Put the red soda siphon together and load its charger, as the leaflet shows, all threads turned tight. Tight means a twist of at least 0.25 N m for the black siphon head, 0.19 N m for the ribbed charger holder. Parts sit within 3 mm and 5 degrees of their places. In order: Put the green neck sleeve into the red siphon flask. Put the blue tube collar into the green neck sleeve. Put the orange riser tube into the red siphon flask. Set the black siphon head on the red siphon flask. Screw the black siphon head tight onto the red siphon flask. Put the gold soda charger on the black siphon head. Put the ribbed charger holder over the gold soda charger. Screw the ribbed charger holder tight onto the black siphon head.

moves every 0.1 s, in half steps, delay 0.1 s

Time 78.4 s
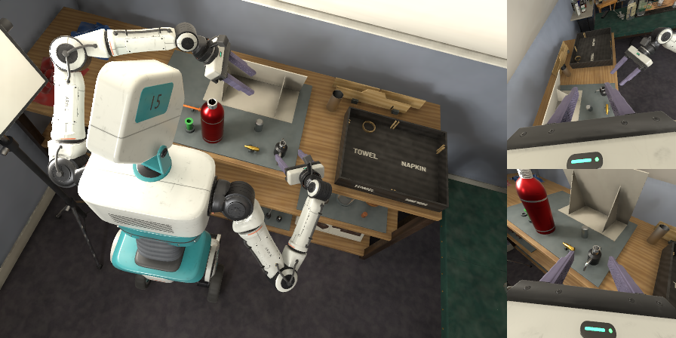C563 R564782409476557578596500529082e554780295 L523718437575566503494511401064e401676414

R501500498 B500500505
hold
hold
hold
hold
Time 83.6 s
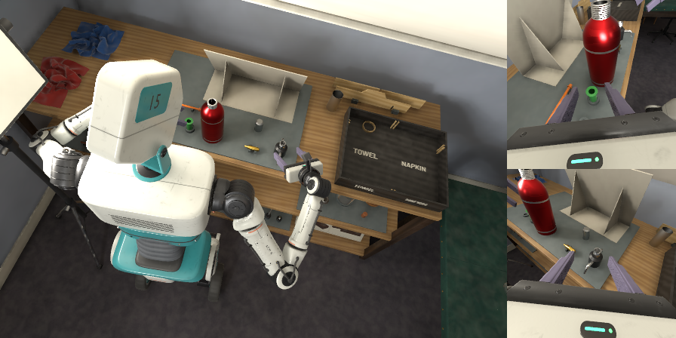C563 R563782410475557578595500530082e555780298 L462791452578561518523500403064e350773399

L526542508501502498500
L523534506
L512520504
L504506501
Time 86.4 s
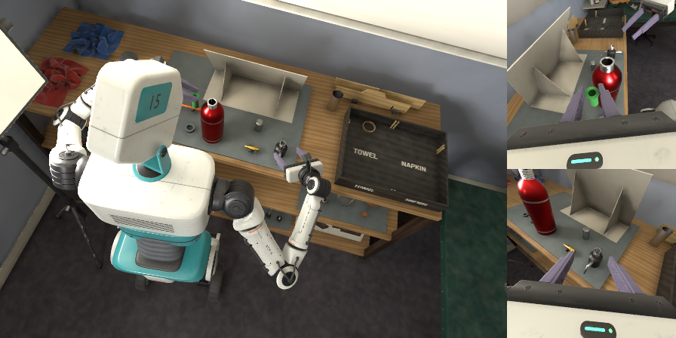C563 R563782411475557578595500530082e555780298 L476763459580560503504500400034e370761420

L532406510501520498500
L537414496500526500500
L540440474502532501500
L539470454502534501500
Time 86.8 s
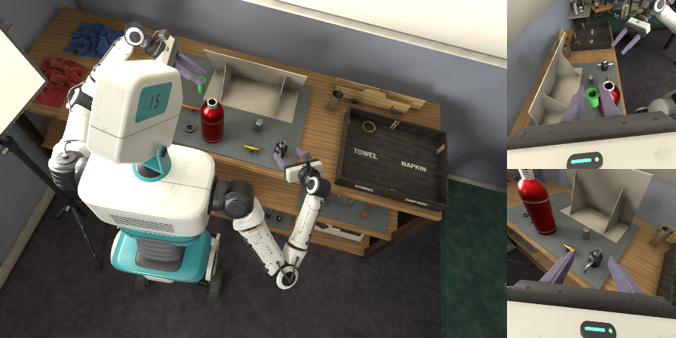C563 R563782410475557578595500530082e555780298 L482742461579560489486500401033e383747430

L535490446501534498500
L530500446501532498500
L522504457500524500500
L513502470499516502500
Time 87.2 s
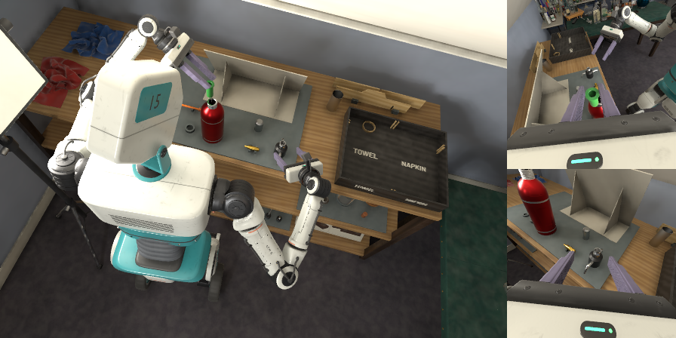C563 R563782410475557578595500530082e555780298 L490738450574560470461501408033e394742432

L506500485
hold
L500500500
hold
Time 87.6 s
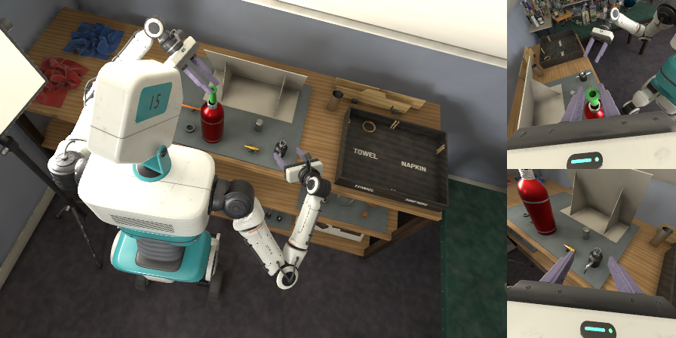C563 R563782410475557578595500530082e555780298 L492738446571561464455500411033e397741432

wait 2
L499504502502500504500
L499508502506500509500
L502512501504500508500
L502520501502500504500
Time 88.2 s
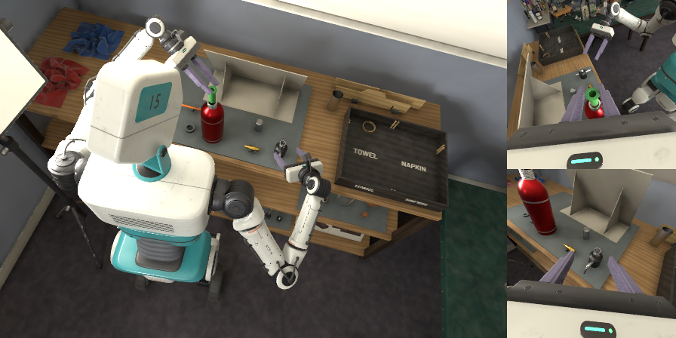C563 R563782410475557578595500530082e555780298 L492740446568564466455500411033e397740432

L500532500
L498544499
L500552500e486526495
L500552500
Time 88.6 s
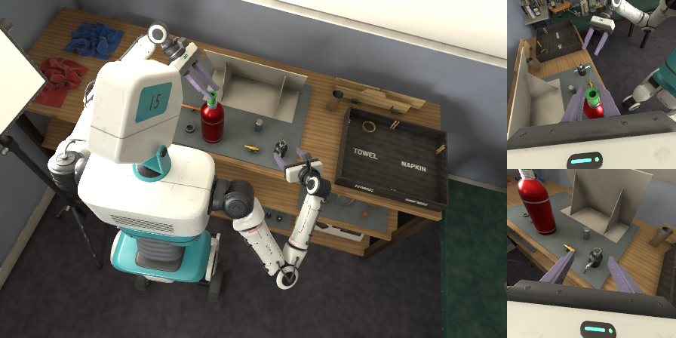C563 R563782410475557578595500530082e555780298 L492748446568565466455500411033e396744431

L499542502
L500528500
L500514500
hold
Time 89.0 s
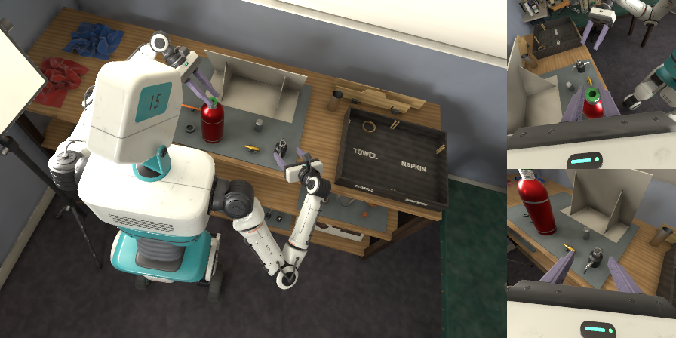C563 R563782411475557578595500530082e555780298 L492756446568565466455500411033e394749430

hold
hold
L500500500500500500518
hold
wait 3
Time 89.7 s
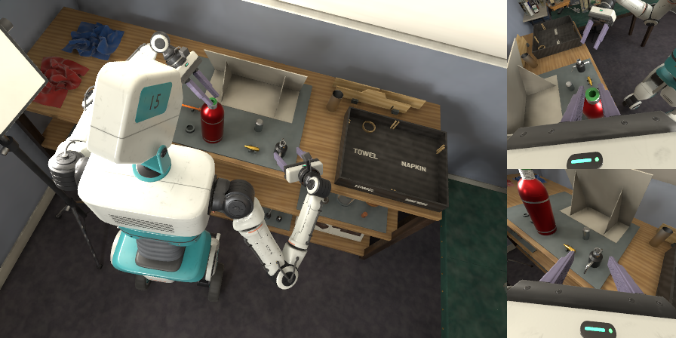C563 R563782410475557578595500530082e555780298 L492756447568565466455500411039e394749430

hold
L493486503
L482464509
L462466523500494500500
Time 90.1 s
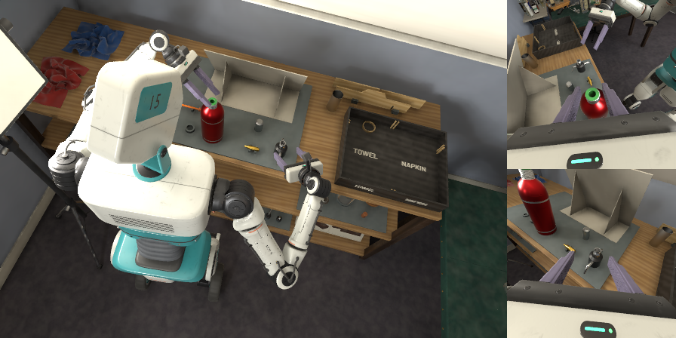C563 R563782411475557578595500530082e555780298 L491754447568565466455500411051e394748430

L443492541500484500500
L432522553500474500500
L430548556499468502500
L433560555499466502500
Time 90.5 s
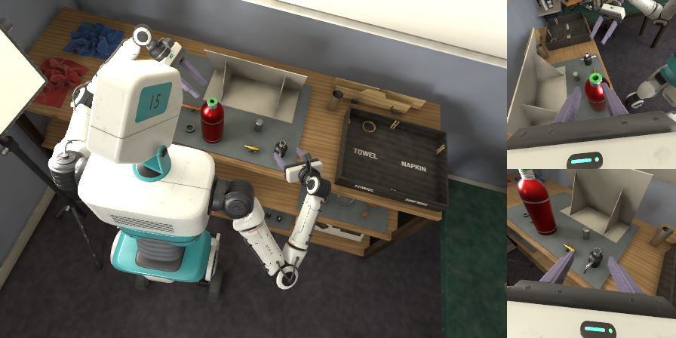C563 R563782411475557578595500530082e555780298 L478754456572565476468500405051e385748429

L433564555500468500500
L431566557500468500500
L430564559500466500500
L430564559500466500500
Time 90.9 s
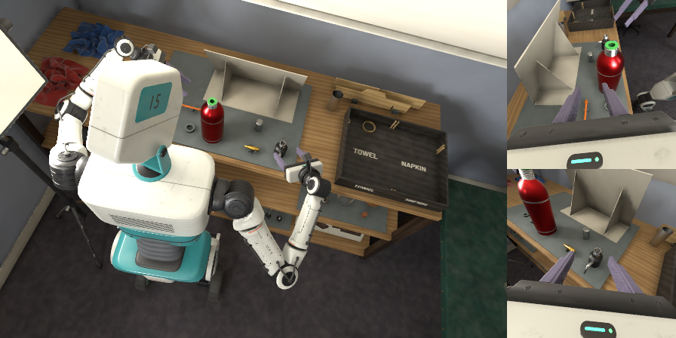C563 R563782410475557578595500530082e555780298 L463768469576565495493500400051e370757423

L430564556499466502500
L430564556501466503500
L429564558502466501500
L429564558500466500500
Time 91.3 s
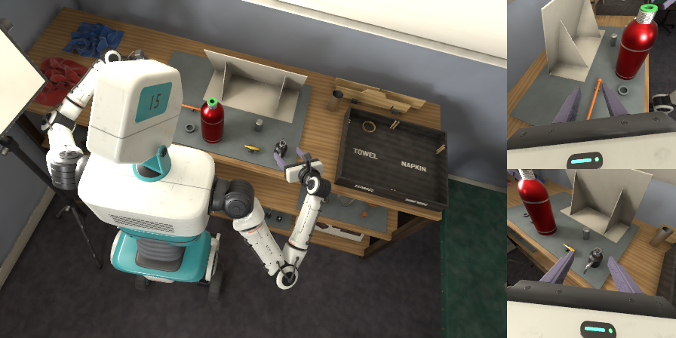C563 R563782410475557578595500530082e555780298 L448782482574566514519500402051e359763414

L427564556500466500500e468512468
L428562555502468501500
L432560553502468501500
L443550543500474500500
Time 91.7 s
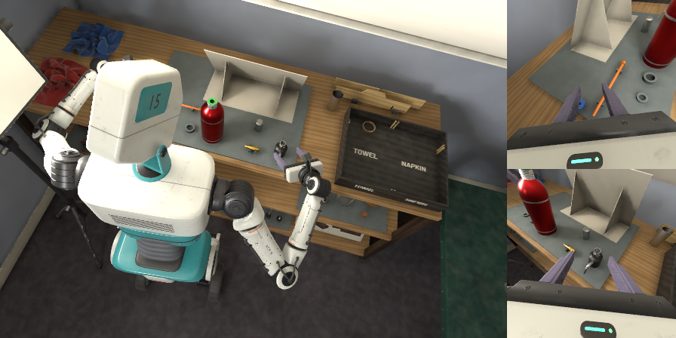C563 R563782410475557578595500530082e555780298 L432796494568566532543500410051e353766407

L458536532499480502500
L475520519499488502500
hold
hold
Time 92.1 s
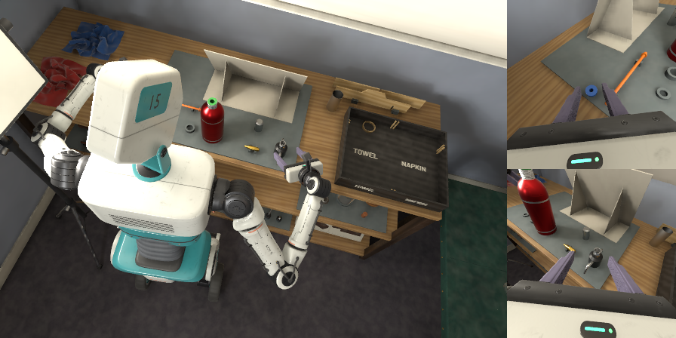C563 R563782410475557578595500530082e555780298 L424803500563566540554499416051e352768405

hold
hold
L512520508
L520540516503500499500
L525546517
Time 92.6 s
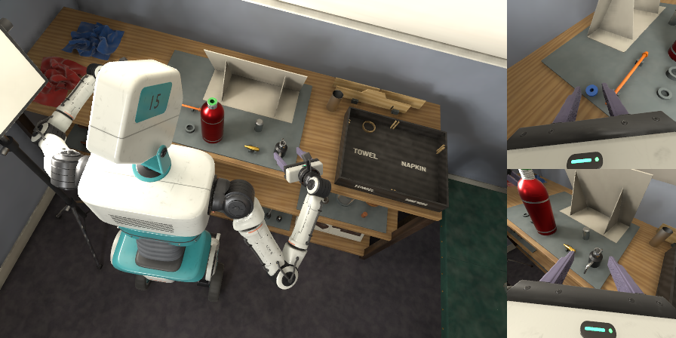C563 R563782410475557578595500530082e555780298 L425804501563566540554500416051e353769405

L520538514
L512520508
L503506502500498500500
hold
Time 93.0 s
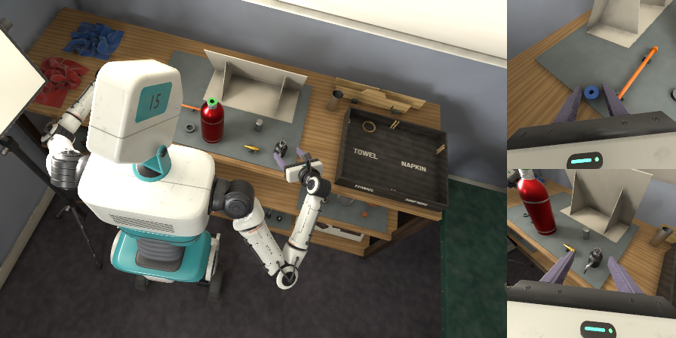C563 R563782411475557578595500530082e555780298 L429812504564566541554500416051e358772407

L500500500500500500460
L499500502500500500460
L500500500500500500460
hold
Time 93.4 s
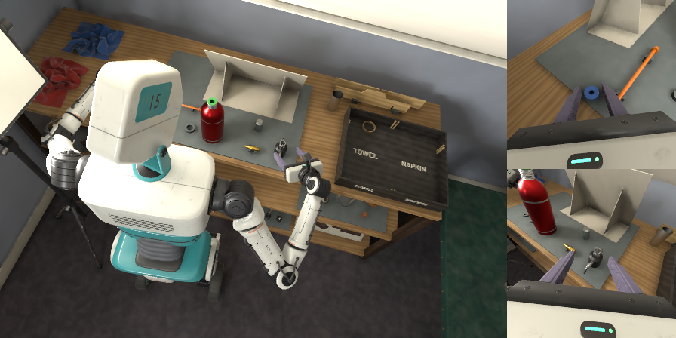C563 R563782411475557578595500530082e555780298 L429812504563566541554500416045e358772407

L500500500500500500465
hold
hold
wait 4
L500474500
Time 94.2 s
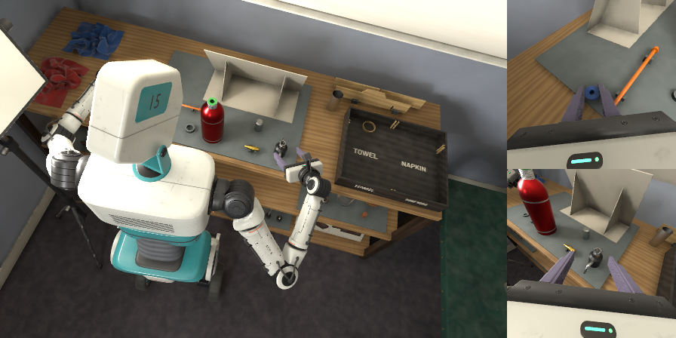C563 R563782410475557578595500530082e555780298 L429812504563566541554500416033e358772407

L504446498
L523428492498506499500
L547424481498510496500
L563422476499514494500e510478524
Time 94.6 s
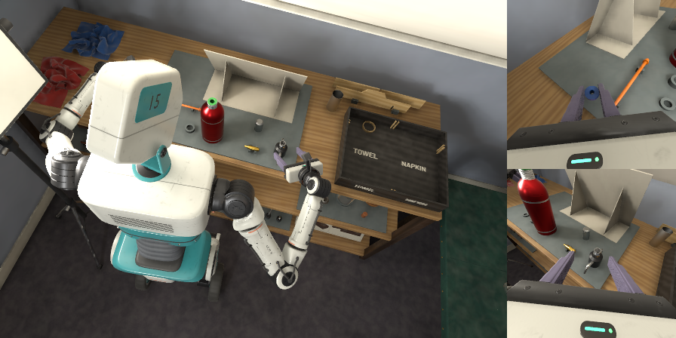C563 R563782410475557578595500530082e555780298 L433800502565565539552499415033e357769408

L568424472499516494500e516478526
L569424470499516494500e522480528
L570426468499516494500e525480527
L569428463499516494500
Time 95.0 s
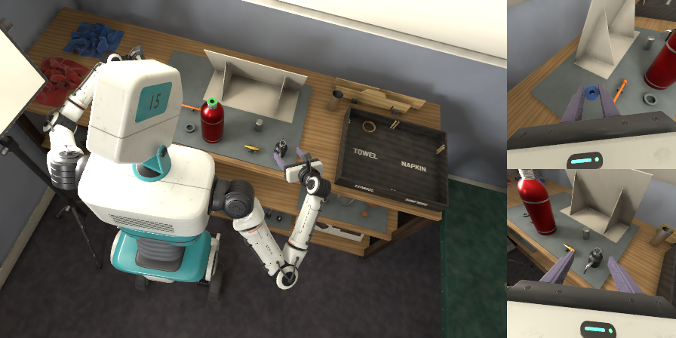C563 R563782411475557578595500530082e555780298 L447784496571563531542497409033e360765414

L567430459498518496500
L568432455498518496500
L569434453499518497500
L568438447501520498500
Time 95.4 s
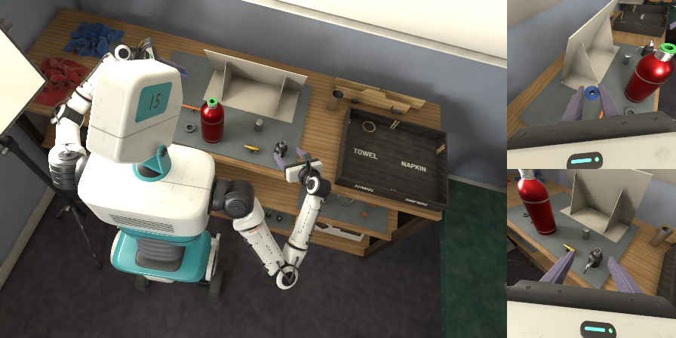C563 R563782411475557578595500530082e555780298 L463768487576561521530495405033e367760420

L566442439501522498500
L564448432500524500500
L562454428500524500500
L561462423502524504500
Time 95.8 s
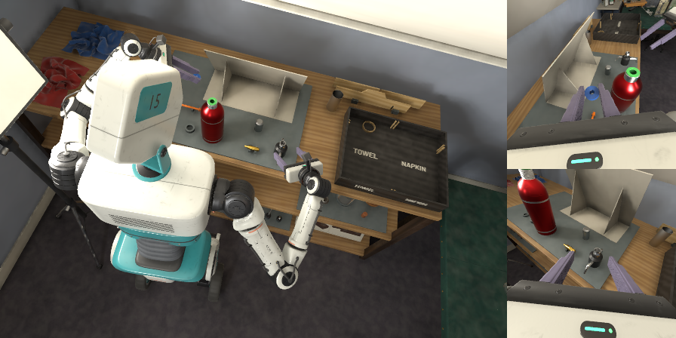C563 R563782410475557578595500530082e555780298 L477756473579561508513496401033e375756425

L558472416504526505500
L549484415504526505500
L541492419504524505500
L530496438504518505500
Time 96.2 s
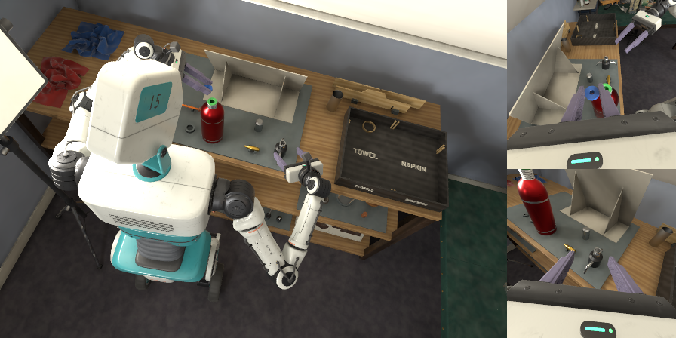C563 R563782410475557578595500530082e555780298 L489751455577564495495499400033e383752428

L520498458502512504500
L509500480
hold
L500500500
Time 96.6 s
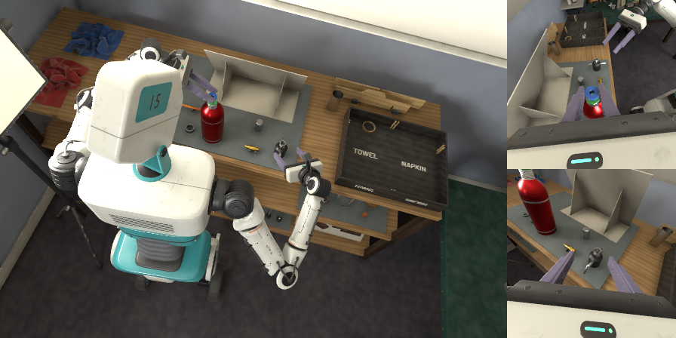C563 R563782410475557578595500530082e555780298 L492750447575566491487500401033e387751429

hold
L500502500
L499512502
L499522504e491508496
L501522503
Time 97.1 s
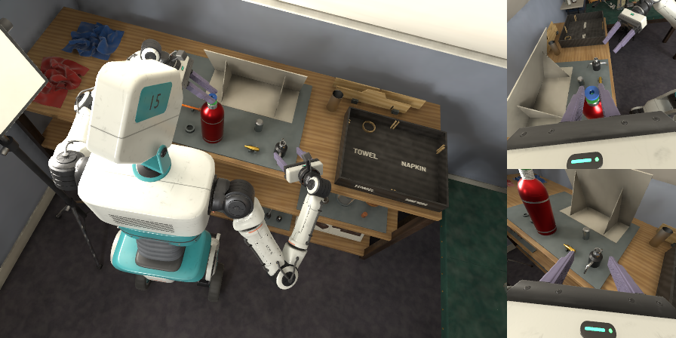C563 R563782410475557578595500530082e555780298 L492752447575565490487500401033e387752429

L499518502
L500510500502500501500
L500504500
hold
